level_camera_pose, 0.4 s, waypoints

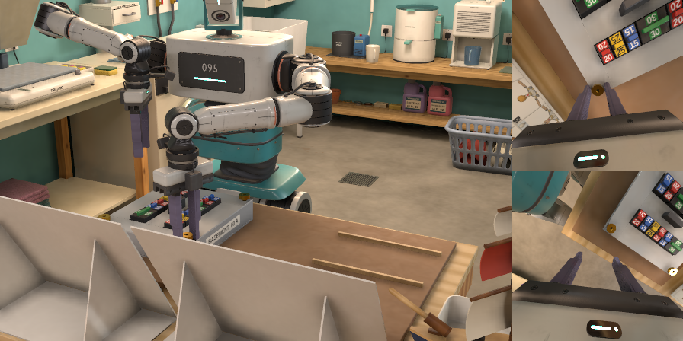R -307 585 1803, 0 100 0, -5 0 -100, 74. L -157 668 1426, 0 100 0, 72 0 69, 34. Base. Camera 749, 0 34 94, 100 1 0
R423646701500600500495500400074 L461667607500600500572500569034 B500500500

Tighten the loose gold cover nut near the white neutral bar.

R423646701500600500495500400080 L461667606500600500491500600034
